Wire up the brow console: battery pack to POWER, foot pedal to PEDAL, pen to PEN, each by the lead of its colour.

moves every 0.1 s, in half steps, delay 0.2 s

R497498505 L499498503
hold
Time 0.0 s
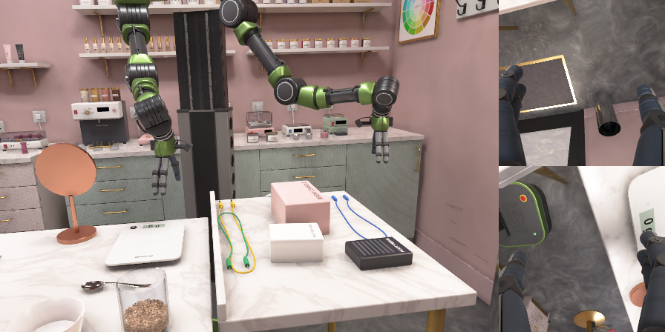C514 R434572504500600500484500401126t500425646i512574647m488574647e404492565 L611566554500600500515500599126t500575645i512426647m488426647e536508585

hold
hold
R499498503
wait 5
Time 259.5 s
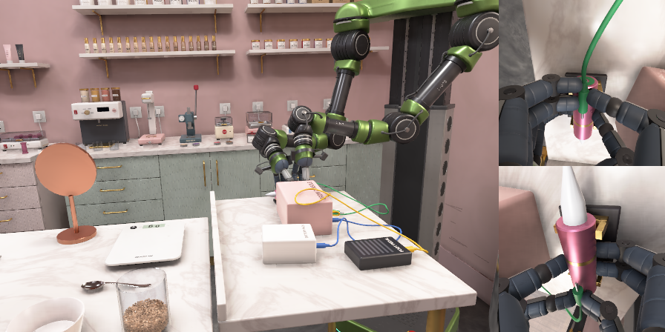C514 R528593525527591468481537591023t500479628i512519629m488520630e580557609 L538588529493600504513505401004t500513626i512492629m488491629e625541548

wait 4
L503510501
L504502501
L509498501
L513494502
L518494505
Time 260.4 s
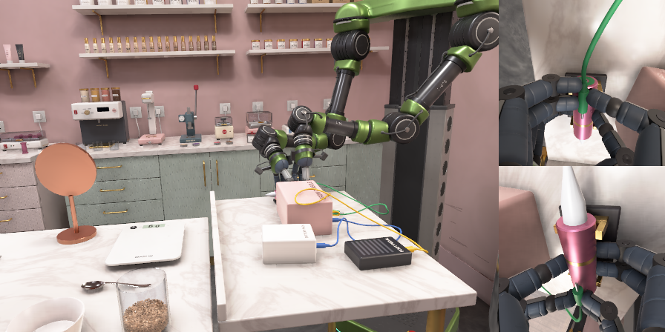C514 R528593525528591469481537591023t500479628i512519629m488520630e580557609 L538588529493600504513505401004t500513627i512492630m488491630e625542548

L525492505
L536492507499498498500
L547494508
L556498510499498498500
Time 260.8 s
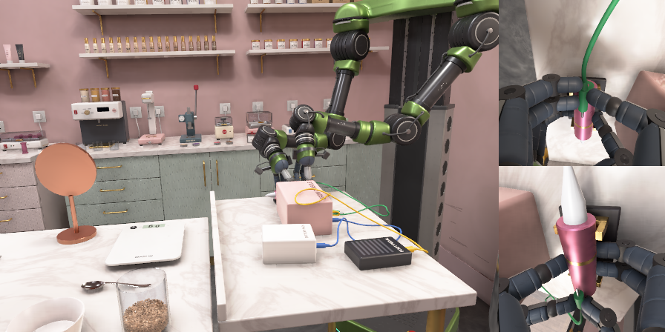C514 R528593525528591469482537591023t500479628i512519629m488520630e580557609 L542587530494600504514505401004t500513628i512492630m488491631e628543548

L556504510499498498500
L542514508
L527526506499498496500
L511532503
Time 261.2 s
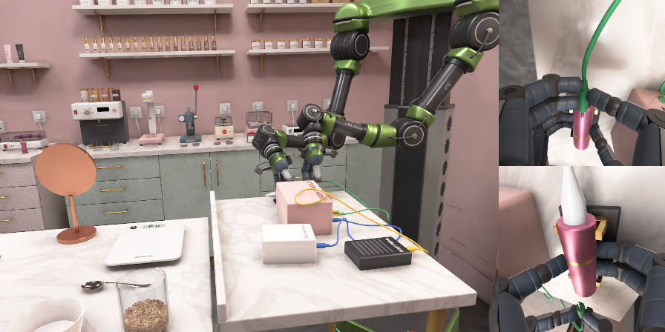C514 R528593525528591469482537591023t500479628i512519629m488520630e580557609 L549587531494600504515505401004t500513628i512492630m488491631e634548549

L503534501
L500524500
hold
hold
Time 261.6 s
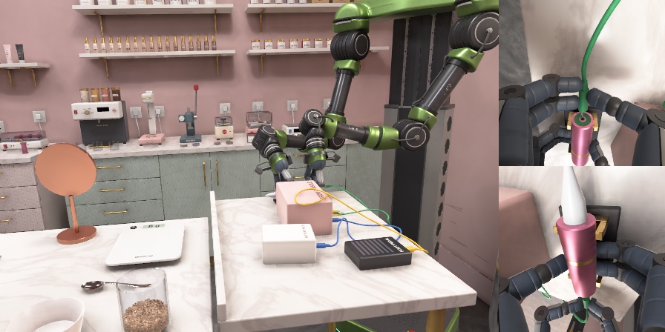C514 R528593525528591469482537591023t500479628i512519629m488520630e580557609 L550593531496600503515504401004t500513628i512492630m488491631e635548549

L502500499
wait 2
L499496498
L497494497498500501500
hold
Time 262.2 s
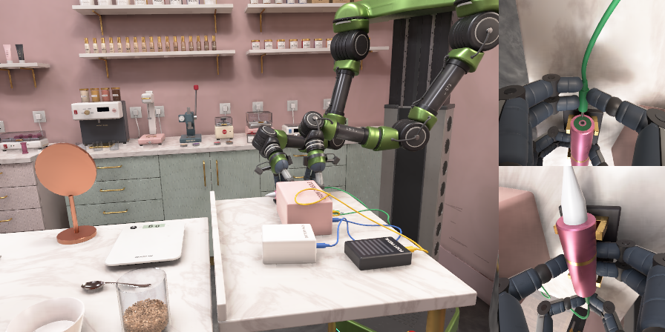C514 R528593525528591469482537591023t500479628i512519629m488520630e580557609 L549593531496600503515504401004t500513628i512492630m488491631e635548549

hold
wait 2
L500498500
L498498501
L496498499
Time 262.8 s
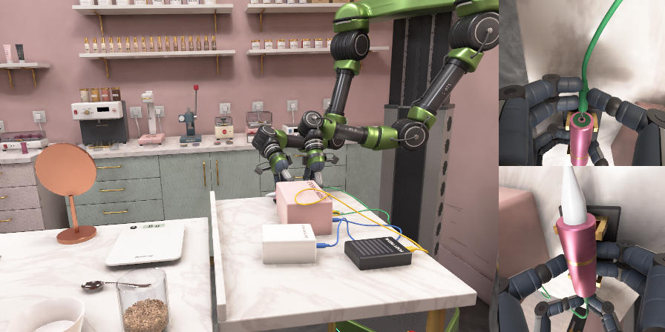C514 R528593525528591469482537591023t500479628i512519629m488520630e580557609 L549593531496600502515503401004t500513628i512492630m488491631e634548549

L496498499
L494498500501500502500
L494498500
hold
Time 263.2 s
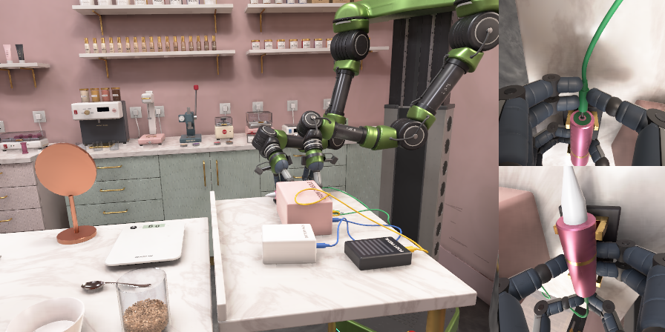C514 R528593525528591469482537591023t500479628i512519629m488520630e580557609 L548593531496600502515503401004t500513628i512492630m488491631e633547549

hold
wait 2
L497496499t500494497i500506497m500506497
L493496498t500493497
L491496497
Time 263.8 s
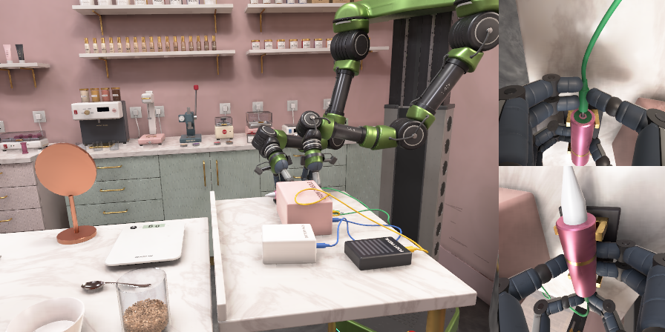C514 R528593525528591469482537591023t500479628i512519629m488520630e580557609 L547593531495600503515503401004t500513628i512492630m488491631e633547549

L488498495
L486496496
L486498496
L486496496
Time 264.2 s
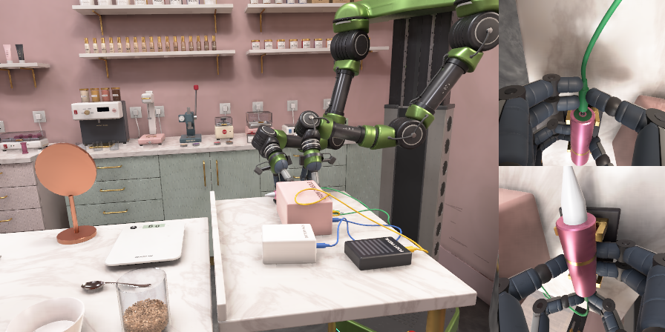C514 R528593525527591469482537591023t500479628i512519629m488520630e580557609 L546593530495600503515503401004t500513628i512492630m488491631e631546549

L486496496
hold
hold
L493496498
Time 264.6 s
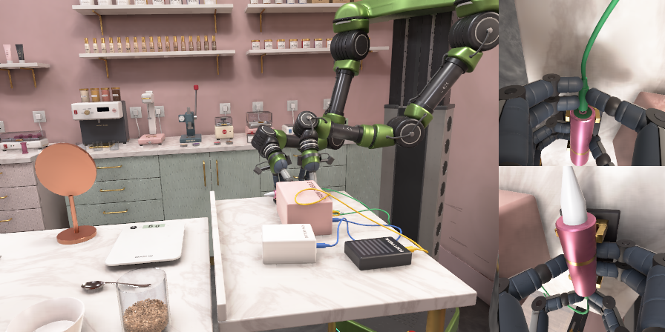C514 R527593525527591468482537591023t500479628i512519629m488520630e579557609 L544593530496600503515503401003t500512628i512492631m488492631e630545549

L493496498
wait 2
L500496500t500497498i500503498m500503498
L506496500t500501500i500501500m500501500
L508500499499500504500t500502500i500499500m500498500
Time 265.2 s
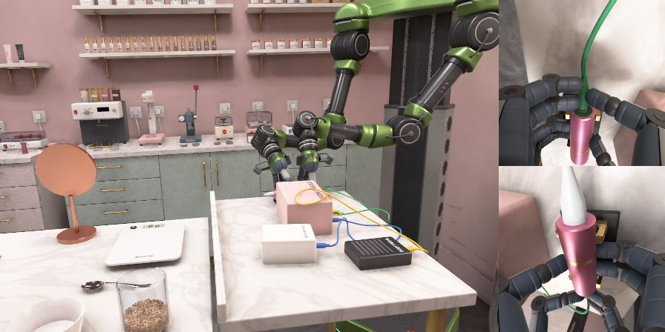C514 R527593525527591468482537591023t500479628i512519629m488520630e579557609 L544592530495600503515503401004t500512627i512492631m488491631e630545549

L510504499499502509500t500503500i500497500m500497500
L512506498498502513500t500503500i500496500m500496500
L514508498498502513500t500505501i500492500m500493500
L511504496497502511500t500505501i500492499
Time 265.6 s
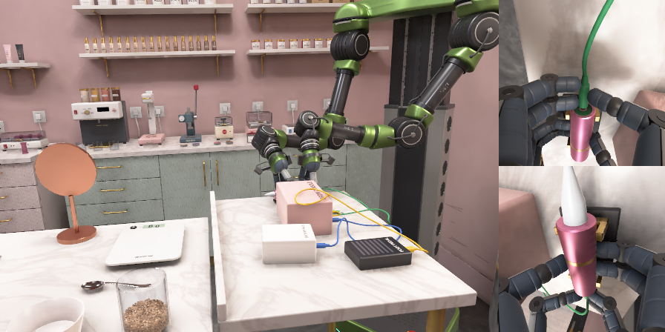C514 R528593525528591469482537591023t500479628i512519629m488520630e580557609 L545593530492600502515503401009t500515628i512489631m488489631e633547549

L508502498t500502501i500496499
Lt500499501
hold
L503498501500500500500
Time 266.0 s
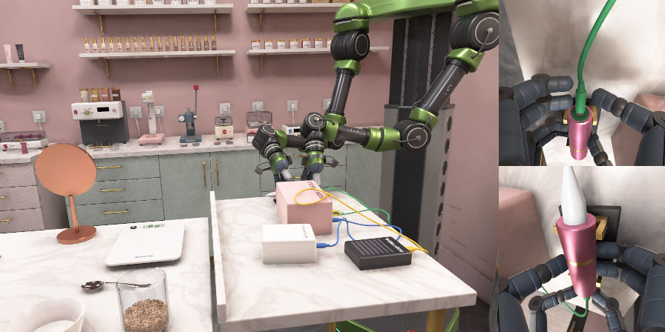C514 R528593525528591469482537591023t500479628i512519629m488520630e580557609 L546594529487599501514503401019t500519629i512483630m488483631e637549549

hold
Lt500496500i500504500m500505499
Lt500495500i500505500
L504498501500502500500m500505500
Lt500495500i500505500m500505500
Lt500498500i500505500m500500501
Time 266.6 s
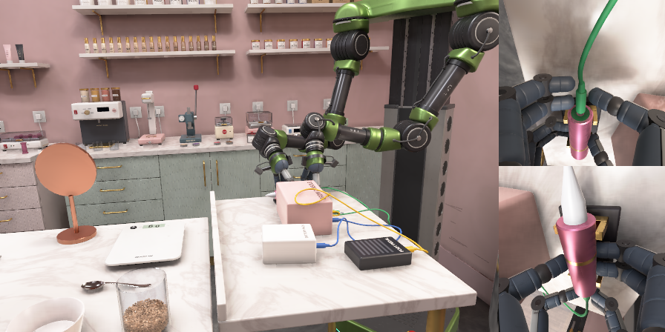C514 R528593525528591469482537591023t500479628i512519629m488520630e580557609 L546594530487599501514503401010t500514629i512486630m488487630e636549549

Lt500501500i500505500m500499500
Lt500496498i500502499m500503498
Lt500490493i500505496m500508495
Lt500484489i500509493m500512493
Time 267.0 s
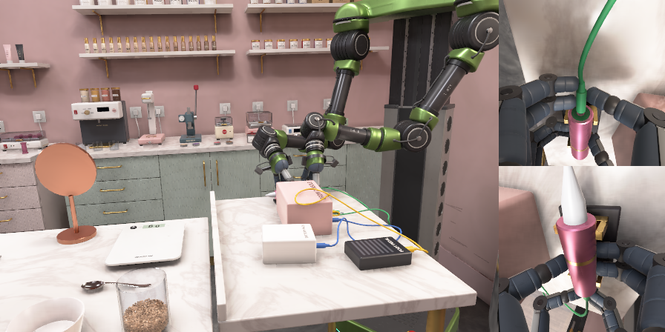C514 R528593525528591469482537591023t500479628i512519629m488520630e580557609 L546593530487599501513503401007t500513630i512490631m488488631e637549549

Lt500484489i500511493m500513493
Lt500486490
hold
hold
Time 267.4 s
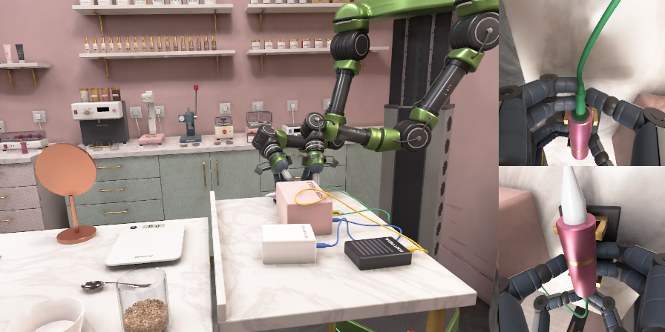C514 R528593525528591469482537591023t500479628i512519629m488520629e580557609 L546594530487599501513503401004t500510628i512490629m488489630e637549549

hold
R504498501t500517491i500485493m500485492 L497498499
R506498500 L495496497
R509498501 L491496499t500485490i500511494m500513493
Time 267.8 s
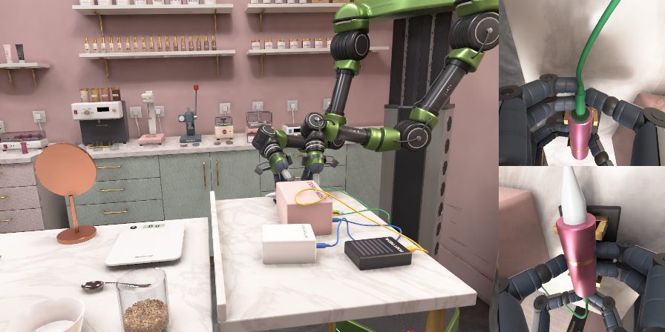C514 R528593525527591469482537591023t500479628i512519630m488520629e580557609 L546594530487599501513503401003t500510628i512490629m488489630e637549549

R513500502t500516491i500486493m500486493 L489496497
R516500503t500516492 L484494497
R518500503 L482494497
hold
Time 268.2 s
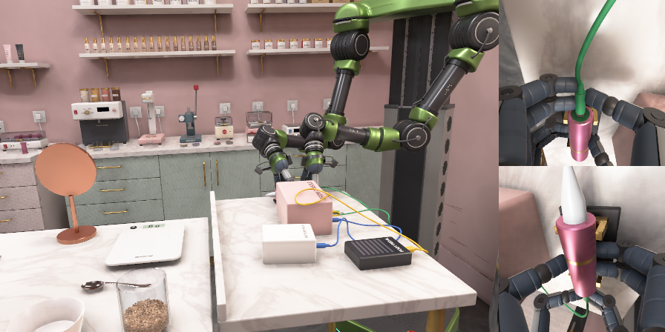C514 R528593525527591468482537591023t500479629i512519630m488519629e580557609 L545594529488599501513503401003t500509627i512490630m488489630e636548549

Ri500487494
hold
Rt500517490m500487495
hold
hold
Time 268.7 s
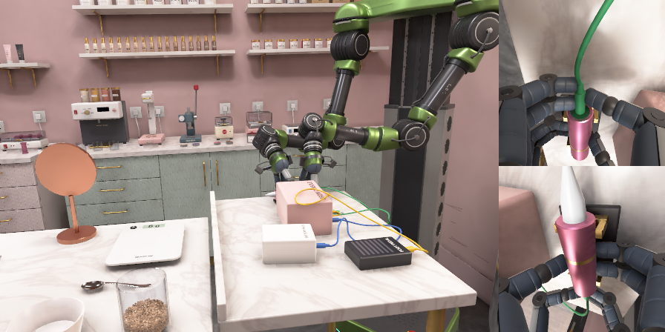C514 R528593525527591468481537591023t500479629i512519630m488520629e580557609 L544594529488599501513503401003t500509627i512490630m488489630e635548549

L489492497
R518502503
L487492498
R520502504
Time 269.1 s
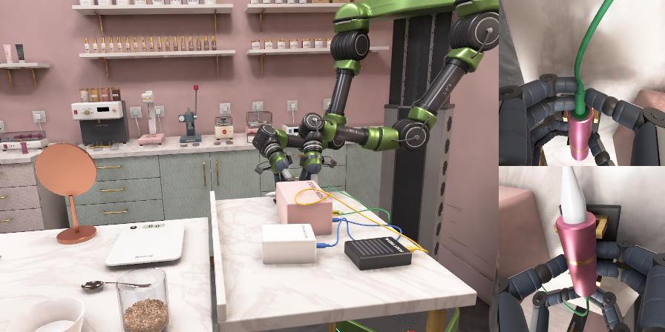C514 R528593525527591468481537591023t500480628i512520630m488520630e580557609 L544594529488599501513503401003t500509627i512490630m488489630e635548549

L487492498
hold
hold
R515502501 L491494499
R511502501 L496496499
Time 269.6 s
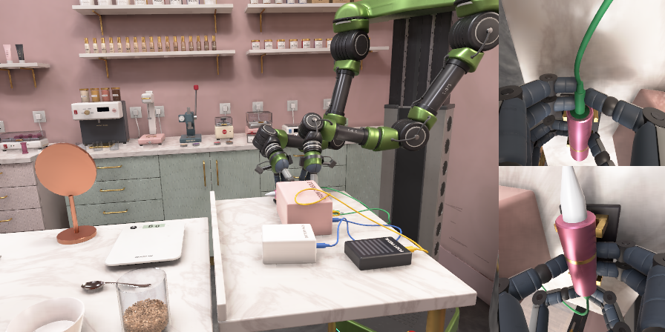C514 R528593525527591468482537591023t500480628i512520630m488520630e580557609 L544594529488599501513503401003t500509627i512490630m488489630e635548549

R506500500 L500496500
R504498501 L502498499
L504498501
R504496501 L504498501
L504498501
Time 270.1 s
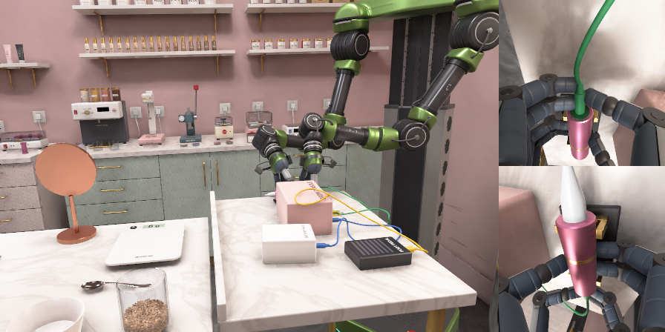C514 R528593525528591469481537591023t500480628i512520630m488520630e580557609 L544594529487599501513503401003t500509627i512490630m488489630e635548549

hold
hold
Rt500509495i500493497m500493497 Lt500488492i500510494m500512494
Rt500499500i500499500m500499500 Lt500497497i500502497m500504497
Rt500498500i500501500m500501500 Lt500508501i500493500m500495500
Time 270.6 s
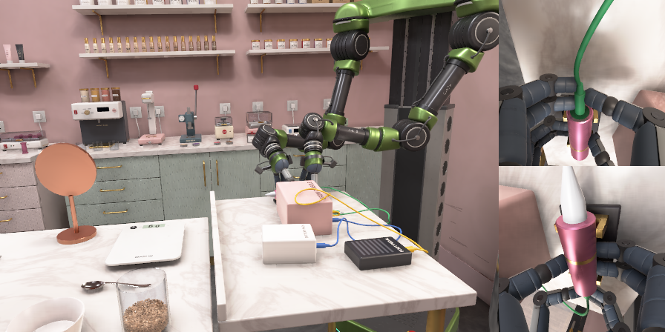C514 R528593525528591469481537591024t500479628i512520630m488520630e580557609 L544594529487599501513503401003t500509627i512490630m488489630e635548549

Rt500498500i500502500m500502500 Lt500512503i500491501m500492501
Rt500497500i500503500m500503500 Lt500512503i500490501m500491501
Rt500493500i500508500m500508500 Lt500507502i500494501m500494501
Ri500508500 Lt500502500i500498500m500498500
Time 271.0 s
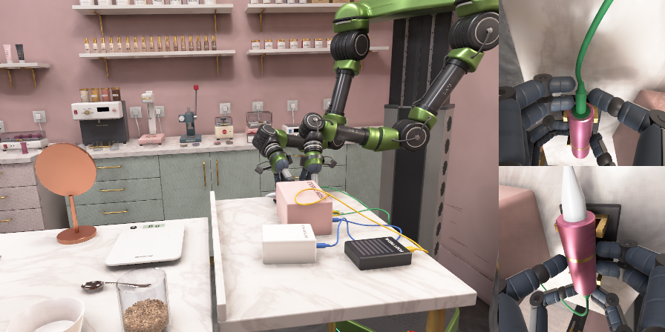C514 R529593525528591469481537591029t500476629i512522631m488523631e580557609 L544594529487599501513503401021t500520629i512482630m488482631e635548549

Ri500506500
Lt500499500
Rt500499501
hold
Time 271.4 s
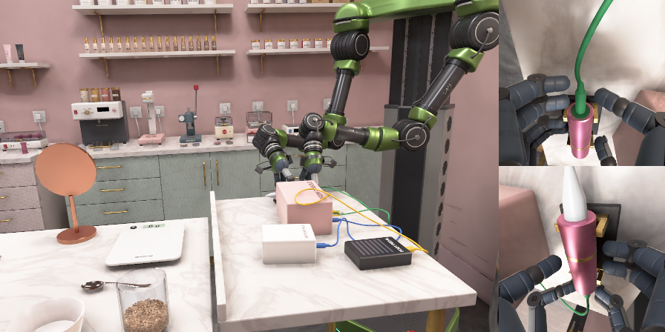C514 R529593525527591469482537591044t500469630i512530631m488530631e580557609 L544594529487599501513503401025t500521630i512480630m488480631e635548549

L504498501
L506490500
L511476501
R503490501 L513462500
R501476504 L513456500
R501462508 L513462500
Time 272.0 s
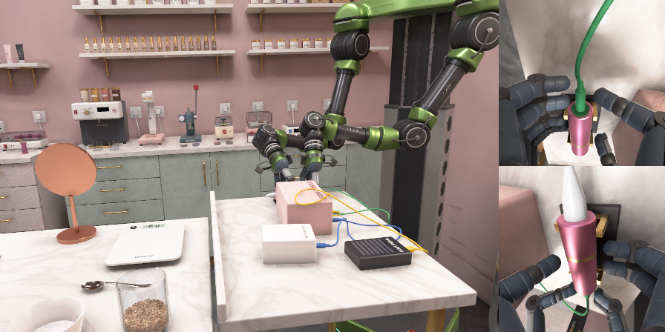C514 R529592525528591469482537591044t500469630i512530631m488530631e580557609 L545590529487599501513503401024t500521630i512480630m488480631e636548549

R501456508 L509474501
R501462508
R501474504
hold
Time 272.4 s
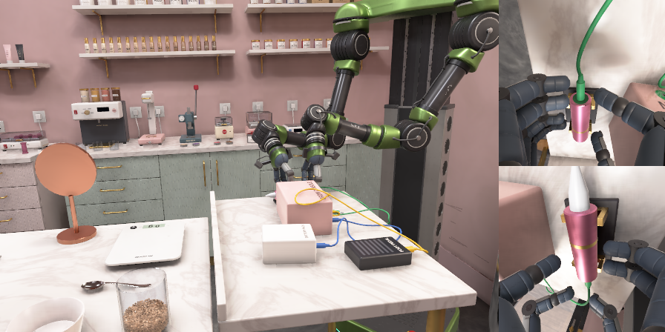C514 R528587527527591469482537591044t500469630i512530631m488530631e580557609 L547586529487599501513503401024t500521630i512480630m488480631e636549549

hold
hold
hold
L517496486501506502500
L529492472499516503500
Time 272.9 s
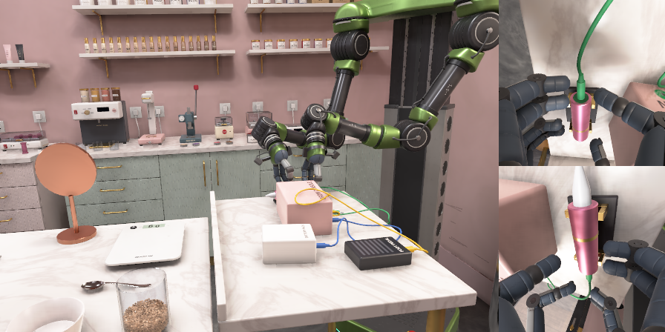C514 R528585527527591469482537591044t500469630i512530631m488530631e579557609 L546586530487599501513503401024t500521630i512480630m488480631e636549549

L542490449499528503500
L550488432497538499500
L547490418496548493500
L539494412494554489500
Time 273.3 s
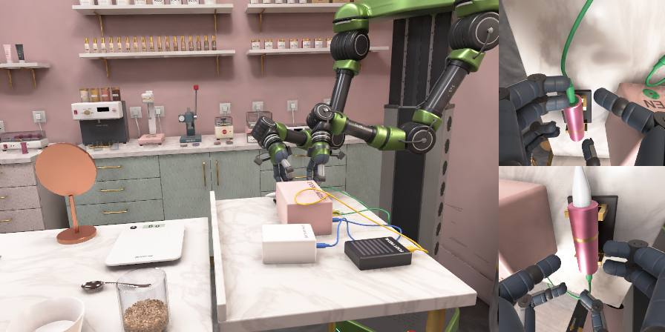C514 R528585527528591469482537591044t500469630i512530631m488530631e579557609 L551585523487599503501503400024t500521630i512480630m488480631e642552547

L530506409495556485500
L522518411496552482500
L517524423497542484500
L515522441498532488500
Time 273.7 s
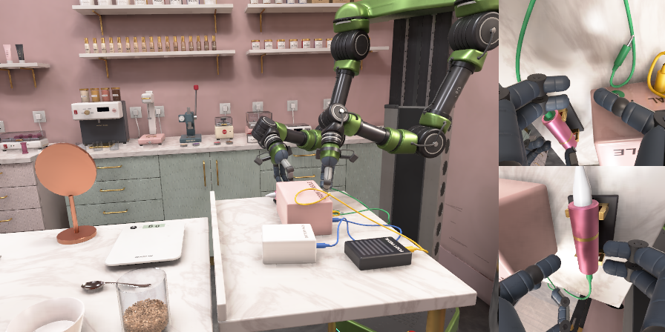C514 R528585527527591469482537591044t500469630i512530631m488530631e579557609 L557586508497600503469502405024t500521630i512480630m488480631e646553542

R503498501 L511516463499520492500
L507508481
hold
hold
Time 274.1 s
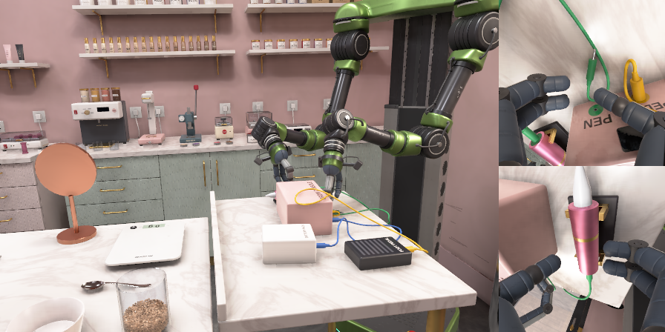C514 R528585527527591469481537591044t500469630i512530631m488530631e579557609 L558589501502600503458504409024t500521630i512480630m488480631e646553539

hold
L502514499
L502528499
L502536499
L502536499501502502500
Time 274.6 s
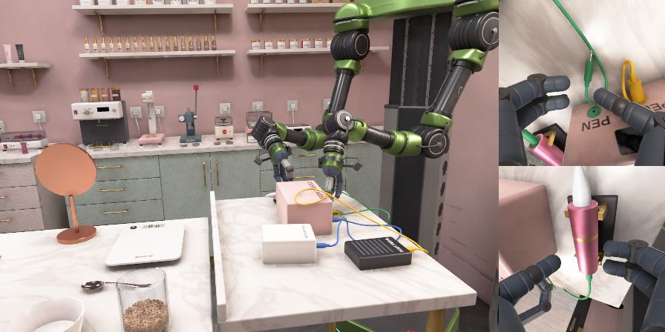C514 R528585527527591469482537591044t500469630i512530631m488530631e579557609 L558590501502600503458504409024t500521630i512480630m488480631e646553539

L502532499
L502530499
L502526499
L503524501500500500500
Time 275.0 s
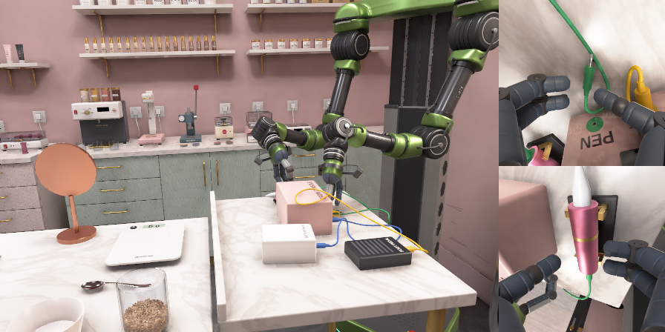C514 R528585527527591469481537591044t500469630i512530631m488530631e579557609 L558596501501600503457504410024t500521630i512480630m488480631e647553539

L503516501
L503510501
hold
hold
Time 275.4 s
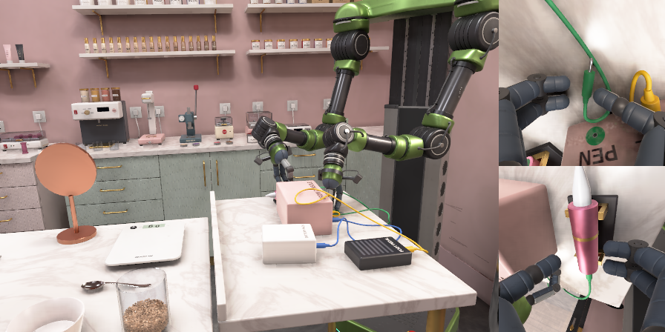C514 R528585527527591469481537591044t500469630i512530631m488530631e579557609 L558599501501600503457503410024t500521629i512480630m488480631e647553539

Lt500501501
hold
Lt500497501i500504500m500504500
Lt500496501i500505500m500505500
Li500505500m500505500
Lt500496501i500505500m500505500
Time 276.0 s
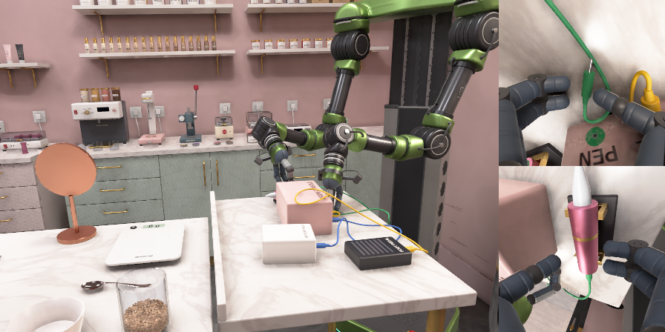C514 R528585527527591469481537591044t500469630i512530631m488530631e579557609 L558599501501600502457502410021t500519629i512481630m488482631e647554540

Lt500496501i500505500m500505500
Lt500496501i500505500m500505500
Lt500496501i500505500m500505500
Lt500496501i500505500m500505500
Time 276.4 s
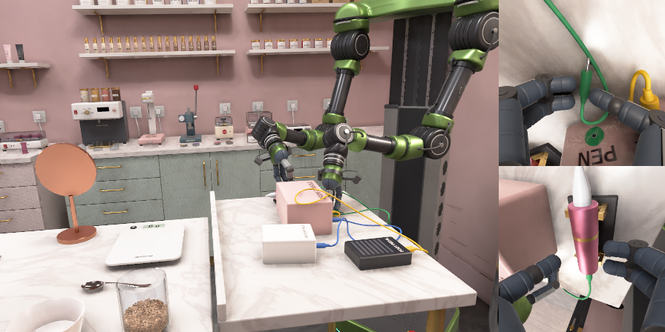C514 R528585527527591469481537591044t500469630i512530631m488530631e579557609 L558599501501600502457503410009t500514629i512488631m488488631e647553539

Lt500501501i500499500m500505500
Lt500499500i500502499m500502499
Lt500497499i500504498m500503498
Lt500494497i500506497m500504497
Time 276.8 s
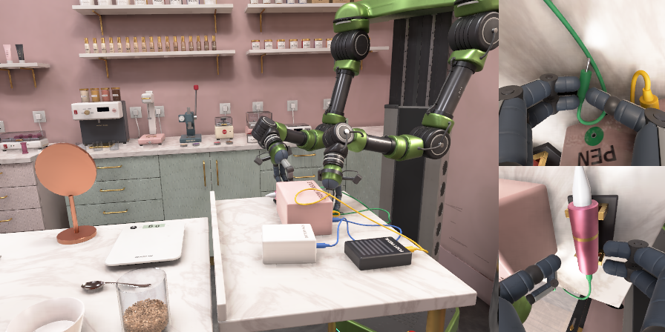C514 R528585527527591469481537591044t500469630i512530631m488530631e579557609 L558599501501600503457503410006t500513629i512489631m488492631e647553539

hold
hold
hold
hold
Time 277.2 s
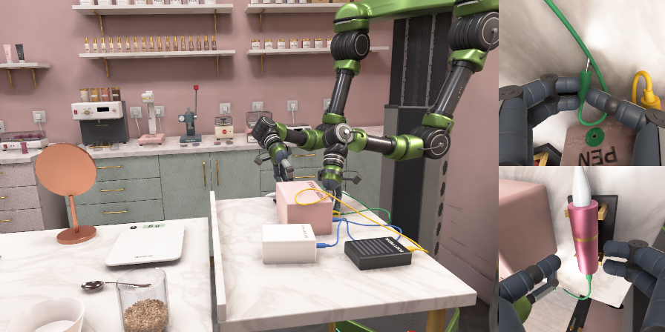C514 R528585527527591469482537591044t500469630i512530631m488530631e579557609 L558599501501600503457503410004t500512628i512490630m488492630e647553539

L505502503
L505500503
L509498508502496499500
L513498515502492499500
L515498520502490499500
L516498524502490499500
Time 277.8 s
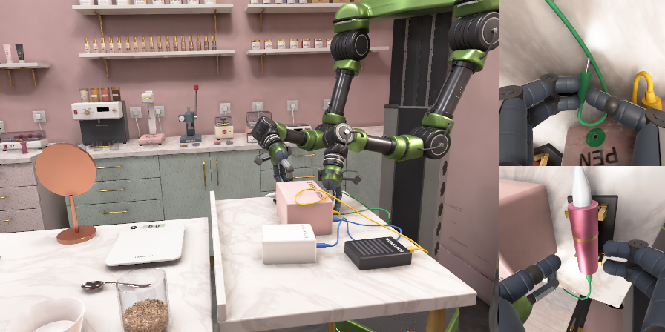C514 R528585527527591469482537591044t500469630i512530631m488530631e579557609 L558599501501600503458504409004t500512628i512490630m488492630e648554540

L520498529502486499500
L525498534504480499500
L527498531504474499500
L522498524502468499500
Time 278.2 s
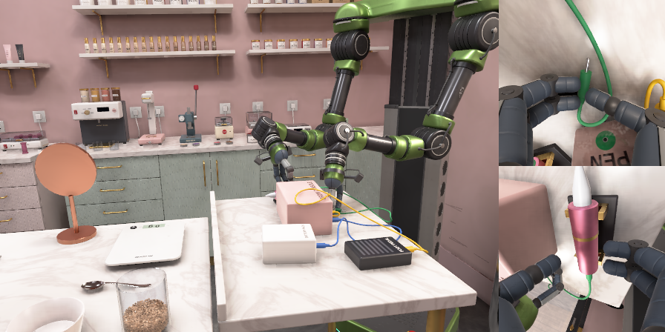C514 R528585527527591469481537591044t500469630i512530631m488530631e579557609 L561599505501600504464505407004t500512628i512490630m488492630e650555541

L518500517502456499500
L516500512500448500500
L516500510500440500500
L516498510499436498500
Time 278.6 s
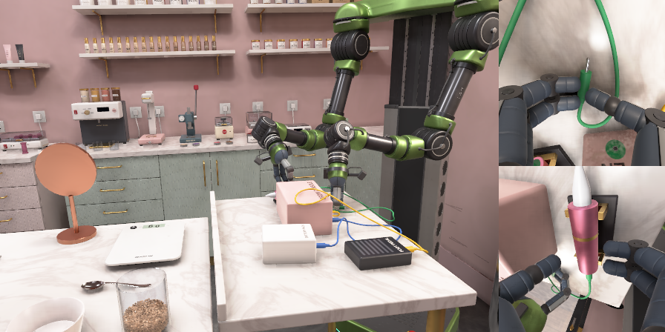C514 R528585527527591469481537591044t500469630i512530631m488530631e579557609 L564599509501600506483506402004t500512628i512490630m488492630e650555542

L515498508499436498500
L515498508500440500500
L513500506500450500500
L510500505500460500500
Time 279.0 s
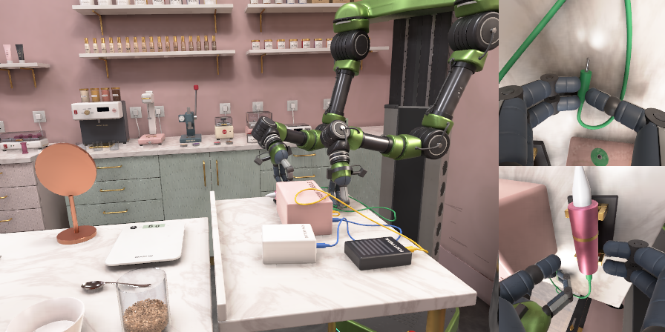C514 R528585527527591469482537591044t500469630i512530631m488530631e579557609 L566599510499600506517506402004t500512628i512490630m488492630e647554542

L508498504
hold
hold
L503500501500498500500
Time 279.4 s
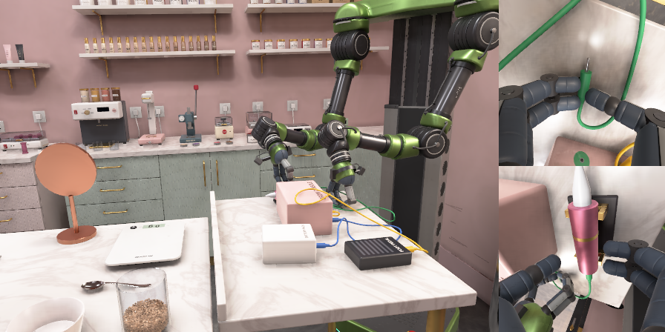C514 R528585527527591469481537591044t500469630i512530631m488530631e579557609 L567599511498600505537506407004t500512628i512490630m488492630e646553542

hold
hold
hold
R503494501
R503486501e497486499 Le499486498
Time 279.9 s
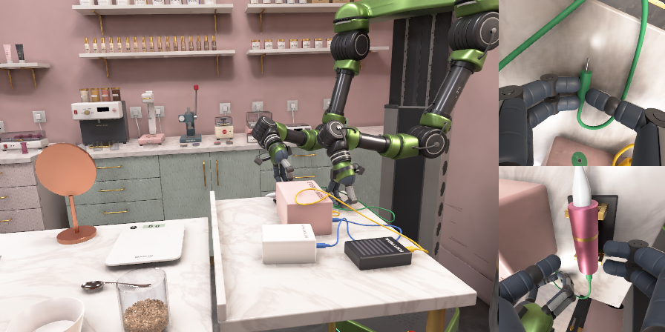C514 R528585527527591469481537591044t500469630i512530631m488530631e579557609 L567599511498600505538506408004t500512628i512490630m488492630e646553542

R502474499e497474499 Le500476500
R502464499e497462499 Le502464499
R502458499e497456499 L504502501e502458499
R503452501e497452499 Le502452499
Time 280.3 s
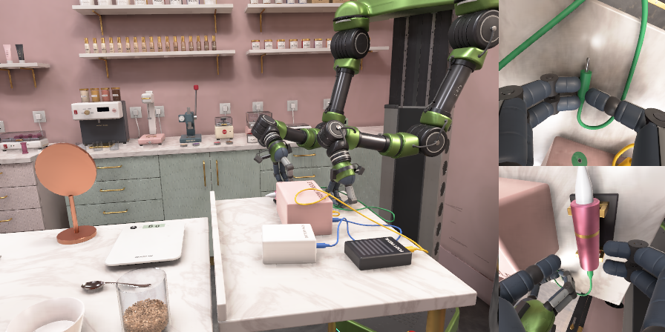C514 R528582527527591469482537591044t500469630i512530631m488530631e579554609 L567599511498600505538506408004t500512628i512490630m488492630e646550542

R503450501e497450499 Le500450500
R503450501e497450499 L502500499e499450498
R503454501e497454499 Le497454499
R502460499e497460499 Le497460499
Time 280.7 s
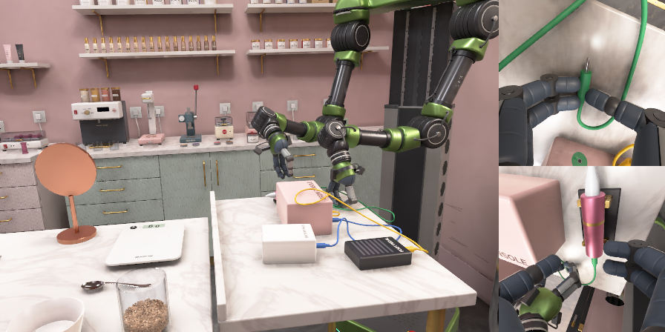C514 R528574527527591469481537591044t500469630i512530631m488530631e579546609 L568599511498600505538506408004t500512628i512490630m488492630e647543542

R502470499e497470499 L502498499
R502480499e497480499
hold
hold
